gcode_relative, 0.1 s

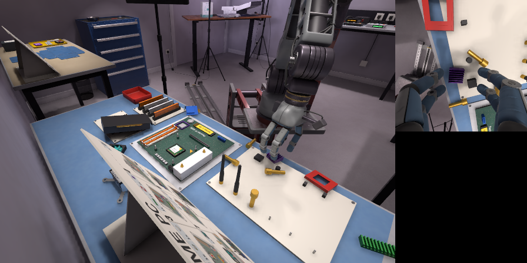R 706 -130 49, 10 -11 -99, 58 -80 14, 63, tips 19 -39 147, 18 40 147, -18 40 147, -18 -40 147. Base. Camera 1159 -365 439, -81 -1 -59, -1 100 -1

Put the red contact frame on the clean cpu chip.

G91 G1 X15.6 Y20.4 Z-0.3 A-0.3 B-0.4 C-0.3 S63.6
